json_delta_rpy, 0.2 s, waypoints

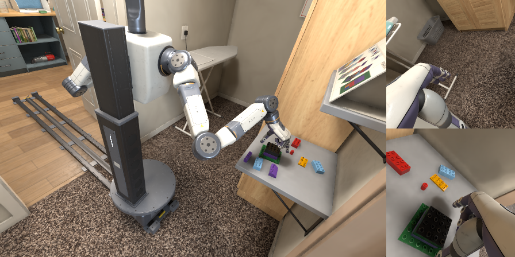R 208 -672 71, 0 0 -100, 4 -100 0, 71, tips 15 -12 123, 16 105 124, 6 43 75, -10 40 66, -22 39 60. L 320 300 -11, 0 0 -100, -77 64 0, 96, tips 15 12 123, 21 -106 124, 4 -106 125, -13 -107 122, -28 -104 102. Camera -552 -631 610, 71 37 -60, 53 -85 10

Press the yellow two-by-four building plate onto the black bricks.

{"right": {"position": {"x": 0.5, "y": -1.4, "z": 2.0}, "rotation": {"roll": 0.0, "pitch": 0.0, "yaw": -0.3}, "grip": 0.68, "thumb": {"thumb_x": 0.5, "thumb_y": 8.5, "thumb_z": 1.0}, "index": {"index_x": -0.5, "index_y": -6.0, "index_z": 1.0}, "middle": {"middle_x": 0.1, "middle_y": 0.4, "middle_z": 0.5}, "ring": {"ring_x": -0.1, "ring_y": 0.0, "ring_z": -0.3}, "little": {"little_x": 0.7, "little_y": 0.1, "little_z": -0.5}}, "left": {"position": {"x": 0.0, "y": -0.1, "z": -0.1}}}
